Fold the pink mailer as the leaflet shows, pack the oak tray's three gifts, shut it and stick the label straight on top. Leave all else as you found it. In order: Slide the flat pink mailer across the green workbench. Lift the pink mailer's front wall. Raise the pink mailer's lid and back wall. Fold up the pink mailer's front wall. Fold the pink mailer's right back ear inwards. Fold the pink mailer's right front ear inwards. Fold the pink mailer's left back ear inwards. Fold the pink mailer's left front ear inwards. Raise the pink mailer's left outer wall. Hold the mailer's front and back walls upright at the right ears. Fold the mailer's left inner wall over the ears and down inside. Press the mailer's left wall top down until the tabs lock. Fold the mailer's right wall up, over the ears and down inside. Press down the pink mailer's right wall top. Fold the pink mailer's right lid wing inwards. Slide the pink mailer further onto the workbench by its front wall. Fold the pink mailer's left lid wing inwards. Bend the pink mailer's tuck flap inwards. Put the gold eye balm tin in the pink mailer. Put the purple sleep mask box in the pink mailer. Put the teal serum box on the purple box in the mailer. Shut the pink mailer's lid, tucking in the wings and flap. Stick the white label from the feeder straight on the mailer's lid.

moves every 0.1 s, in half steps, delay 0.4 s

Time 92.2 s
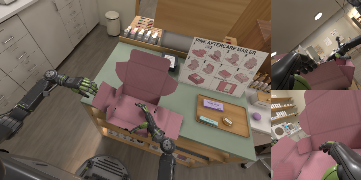C556 R507667316411538526518477596096t524469612i521615619m504617619r487618615l472615594e533664208 L448655341573565479438576518073t515497624i521409625m504409626r488409621l472407608e368650294

R511502509500498500500t491505502i500499500m500499500r500494502l500496503
R511500512t490504500i500498500m500499499
R511500512502498501500t491508502i500496501m500498500
R509502508503498499500t491510503i500495501m500497500r500499500
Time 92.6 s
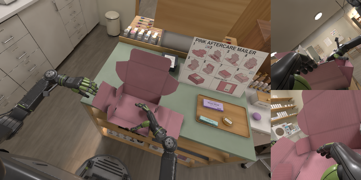C556 R509667317411538525517477596096t526475617i521608623m504608625r488609621l472606601e534664210 L448655341573565479438576518073t515497624i521409626m504409626r488409621l472407608e368650294

R507502504 Li500503500
R504502505503500499500i500497501m500497501r500504499l500502499
Rt486504503i500503500m499502500r500504499l500503498 L503500499
Rt489509505m499503500
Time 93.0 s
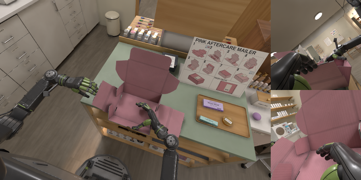C556 R510666319410538523515478596096t527478617i521603624m505606624r488604622l472603603e535664212 L448655341573565479438576518073t515497624i521409626m504409626r488409621l472407608e368650294

Rt489511506i500504500m500503500 Lm500500499
Rt486513505i500504499m500503499r500502499l500503498
R502500504t479504501i500513492m500512493r500511493l499514489 L499500502i500502500
R502494504t478492492i500525483m500521485r500520486l498518485 L493496503e490490505
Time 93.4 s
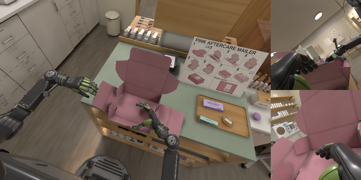C556 R510666319410537523515478596096t528478618i521604624m504606624r488608621l472604603e536663212 L448655341573565479438576518073t515497624i521409626m504409626r488409621l472407608e368650294

R502490504t479487485i500519486m500517487l498515487 L491490504e489488507
R503490502t487489485i500511491m500511491r500509493 L490484505i500499500
R503488499t500494489r500505495l499504495 L492474502i500498500m500500501
R499486497t504497493r500503497l499504495 L494460498
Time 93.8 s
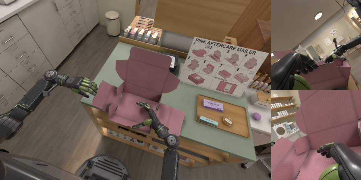C556 R510666319410537523516478596096t519476618i521619616m504619617r488619614l472614595e536663212 L447654341573565478438576518072t515497624i521411626m504410625r488409621l472407608e367650294

R499484497t502497492 L499450497501500506500
R499484497t498495492 L506448499503500511500
R499484497t502493492 L514450500507500523500
R499480497t505492492 L524452503512502541500
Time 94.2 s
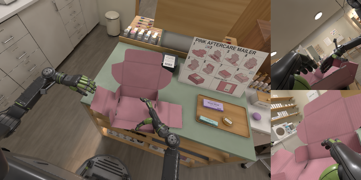C556 R511664320410538523516477596096t512467608i521630607m504630608r488630605l470622588e536663212 L445650342573565479437576518073t515497624i521410626m504409625r488409621l472407608e365648295

R501470498t507495497 L533452504515500552500
R501460498t507497499 L538454503519500557500
R501450498t505499501 L531466500514500545500
R499442497t502500501 L514482500506498520500
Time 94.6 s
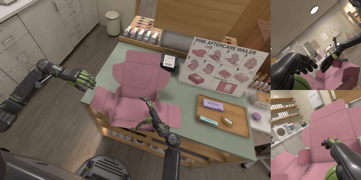C556 R511660319410538523515477596096t508466606i521630607m504630608r487631604l470624585e537663212 L448640343559578482425562522073t515497624i521410626m504410626r488409621l472407608e363640302

R498452496
R497476498 L497498498501500498500
L497498498
hold
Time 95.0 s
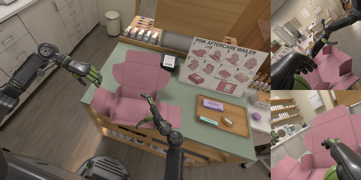C556 R511651320410538523516477596096t515464606i521630607m504630608r487631604l470624585e541661213 L453634344532594490410534526073t515497624i521409626m504410626r488409621l472407608e367630314

hold
hold
R499498497
R500498496 L500498493
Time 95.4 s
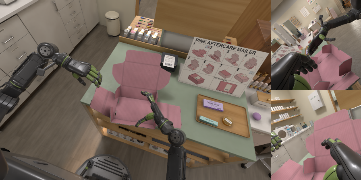C556 R511648320410538523515477596096t515464606i521630607m504630608r487631604l470624585e542660214 L452634344533594490410534526073t515497624i521409626m504410626r488409621l472407608e367630314

R500496496
hold
hold
hold
R543492515492496502500
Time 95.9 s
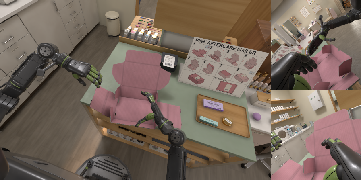C556 R511648319410538523516477596096t515464606i521630607m504630608r487631604l470624585e542660214 L452634344533594490410535526073t515497624i521409626m504410626r488409621l472407608e366630313

R585484534482494503500e551472561
R604486561472492506500 L508498498501500503500
R591496574470490507500 L519500496501498506500
R555498549479494503500 L539504491504496509500
R516498515 L559508485508496514500
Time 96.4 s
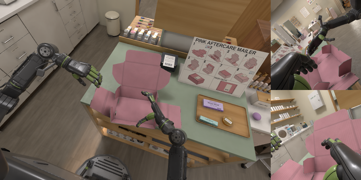C556 R517647321410538520514481597096t515464606i521630607m504630608r488631604l470624585e548657220 L452634343533594490410535526073t515497624i521409626m504410626r488409621l472407608e366630313

L574510480509494520500
L582512478509492523500
L588514480509492523500
L592514482511492521500
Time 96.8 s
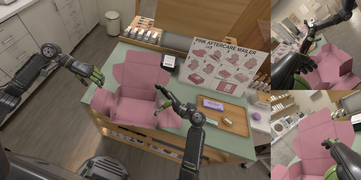C556 R532646333407537508509499600096t515464606i521630607m504630608r488631604l470624585e555650234 L458635343528596492408529525073t515497624i521409626m504410626r488409621l472407608e372629317

R500498500 L589518483511494521500
L584524482511494521500
L574544483509494515500
L563566486506496509500
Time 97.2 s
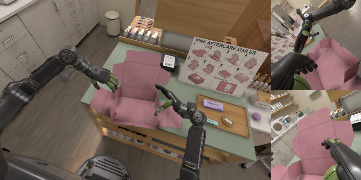C556 R532646332408537509509499600096t515464606i521630607m504630608r488631604l470624585e555651234 L476639339512599500403511522073t515497624i521409626m504410626r488409621l472407608e388627323

L545590488504498505500
L529606492
L514608497
L504598498
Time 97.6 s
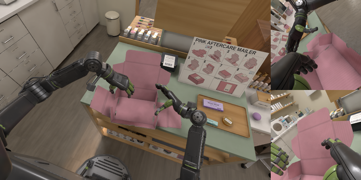C556 R532646333408537509509499600096t515464606i521630607m504630608r488631604l470624585e555650234 L493647337498600507402497518073t515497624i521409626m504410626r488409621l472407608e405626325

L498578499
L497556498
L497528498
hold
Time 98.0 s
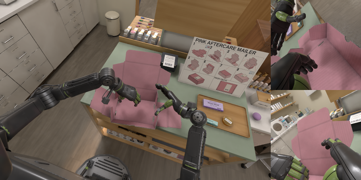C556 R532646333408537509509499600096t515464606i521630607m504630608r488631604l470624585e555650234 L499669336496600507402495517073t515497624i521409626m504410626r488409621l472407608e407635319

R500500500499500502500 Li500498500
hold
R496498500 L493512500i501497500
R484498499500502500500 L483512501500502504500
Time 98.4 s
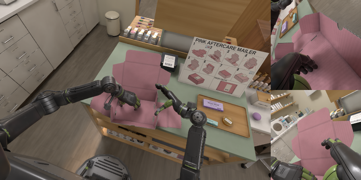C556 R532646332408537509509498600096t515464606i521630607m504630608r488631604l470624585e555650234 L500677335498600508402497517072t515497624i521411625m504410626r488409621l472407608e407638317

R472498496500504500500 L470512502500504504500
R465498495501506498500 L463512503501506506500
R463498495501508498500 L457510504500508507500
R463498495500508500500 L456510506500508507500i500504501m500504500
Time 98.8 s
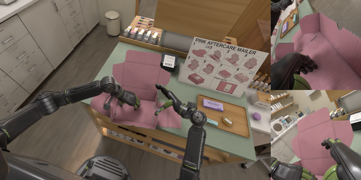C556 R532646332407537509509499600096t515464606i521630607m504630608r488631604l470624585e555651234 L499677335499600507402497517072t515497624i521410625m504410626r488409621l472407608e406638317

R464498496500506500500 L459510505500506507500i500506501m500505500
R464496496500506500500 L459510505500506504500i500507501
R464498496500506500500 L459510505500506504500i501509501m501505500
R465498495500506500500 L459510505500506507500i501510501
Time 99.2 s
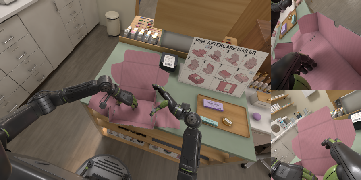C556 R525646332408537514514499599096t515464606i521630607m504630608r488631604l470624585e553653230 L494677336499600508403497522077t515497624i521404625m504406625r488409621l472407608e400638317

R465498495500506500500 L459510505500508507500i501511501
R466498498502506501500 L459510505501508506500i501512501
R464498496500506500500 L457510504501506506500i501512501
R464498496500508500500 L457510504500506507500i501513501m500498501
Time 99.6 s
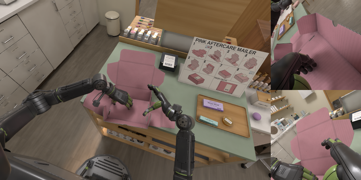C556 R518646332409537518519499598096t515464606i521630607m504630608r488631604l470624585e550656227 L487677337500600508404498526075t515497624i521404625m504410625r488409621l472407608e395638317

R467498496 L460510503500508507500
R479498496500504500500 L473512502i501513500m499498500
R491498499 Li500512500m500499500
Lm500498500
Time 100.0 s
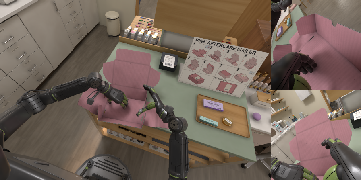C556 R511646331410537522524499597096t515464606i521630607m504630608r488631604l470624585e547658225 L480677339500600508405498531073t515497624i521405625m505412625r488409621l472407608e389637317

Li500510501
L490512501
Li500508501
R497498501 Li500507501
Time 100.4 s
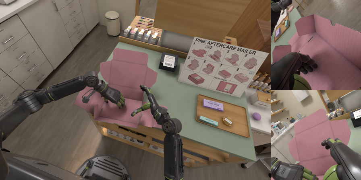C556 R507646331410537525526499596096t515464606i521630607m504630608r488631604l470624585e546659225 L477677339500600507406498534072t515497624i521410625m504410625r488409621l472407608e388637317

Lm500501500
Li500506501
Li500505501
hold
Li500504500
L493514500501500503500
L493516500500500500500
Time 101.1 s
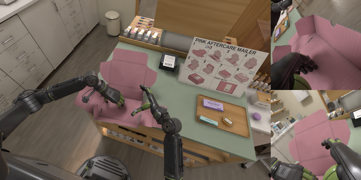C556 R507646331410537525526499596096t515464606i521630607m504630608r488631604l470624585e546659225 L477677339500600507406498534072t515497624i521412626m504409625r488409621l472407608e388637317

L494518498498500496500i500503500
L496518500499500494500
R498500499 L496520500498502496500i500499500
R501502498 L496520502498506496500i500496500
R503502499 L496520502497510498500t500497501i500495500
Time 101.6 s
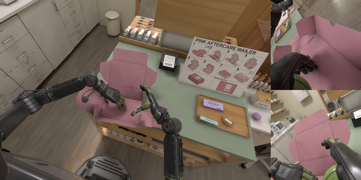C556 R507646331410537525526499596096t515464606i521630607m504630608r488631604l470624585e546659225 L477677339504600506406502534071t515498624i521413626m504409625r488409621l472407608e387638316

R504502500 L496520502497512498500
R506504499500502500500 L495520504498512496500
R506504499 L495520504498512496500t496495501
R506502499 L495520504498512496500t494495500
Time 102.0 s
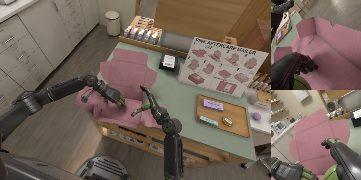C556 R508646330410537525526499596096t515464606i521630607m504630608r488631604l470624585e546659225 L478677339505600506407502537075t517500624i521411626m504409625r488409621l472407608e388637317

R504502500 L497520505499512494500t492494500
R503502502 Lt490494500
R502502501 L497520505497506493500t492494501i500501500m500501500
R499500502500502500500 Lt493490501i500504500m500502500
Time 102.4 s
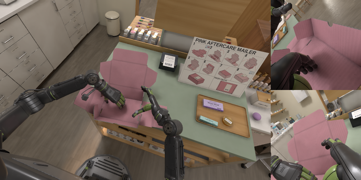C556 R509647330411537526527499596096t515464606i521630607m504630608r488631604l470624585e546659223 L478677339504600505410501544075t521499625i521409626m504409625r488409621l472407608e390637318

R499500502 Lt492498500i500500499m500499500
L496520502t491498500i500499500m500499500
R503508507500490500500 L496520500498498496500t489498500e489506495
R508520514500474500500 L495518497499488497500t488497500
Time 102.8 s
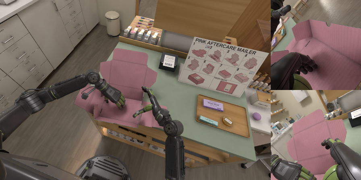C556 R510648330411537526528499596096t515464606i521630607m504630608r488631604l470624585e546659223 L478677340504600505412502547073t522499625i521411626m504410625r488409621l472407608e391636318

R512526519500468500500 L493516496500480500500t488496500
R512528515500472500500 L494516494501478503500t490495500
R507526507499478502500 L495514492501476503500i499500500
R506522499499486502500 L494514491503476507500
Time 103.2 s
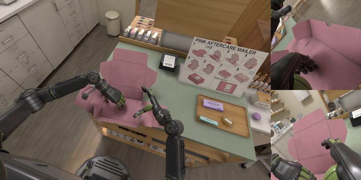C556 R510650330409536519519498598096t515464606i521630607m504630608r488631604l470624585e547658226 L478677339504600505410501543075t518500624i521410625m504409625r488409621l472407608e390636318

R503516492497492501500 L496512491504476509500t502499500i498499500
R501508487497494501500 L496512491504474509500t505501500i498498500
R501504484497494501500 L495512492502480508500t506502500
R500504481498494499500 Li498496500
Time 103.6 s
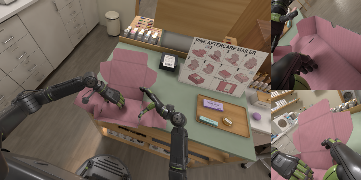C556 R512655332406535503503499600096t515464606i521630607m504630608r488631604l470624585e548656233 L477677338502600506404500528070t508495624i522411625m504409625r488409621l472407608e386637316

R500504481500494500500 L497512501501496506500i498496500
R500504481502494501500r498499501 Lt501501500
R500506481502494501500r497499501 Li498496500
R498506480501494498500r497498502 Li498496500
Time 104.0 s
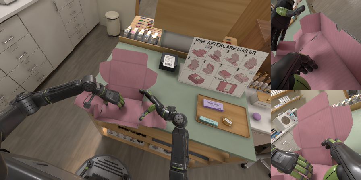C556 R512656328406535498498500600096t515464606i521630607m504630608r489632604l470624585e549656232 L477677336499600507401498516071t514496624i521411625m504409625r488409621l472407608e385638315

R498506480501496498500r496498502 Li499496500
R500508481502494501500 Li499496500
R499510483502494501500 Li499496500
R499510483503494499500 Li499496500
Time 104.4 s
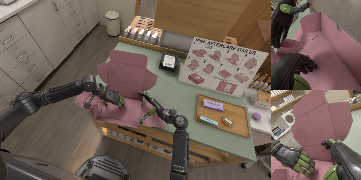C556 R512657324407536495494497600096t515464606i521630607m504630608r489632604l470624585e549656229 L477677336499600507401498515072t515497624i520410625m504409625r488409621l472407608e385638315

R499512483504494498500r496499501
R500514486507496500500 Li500496500
R499518490513498499500
R498522492521500497500
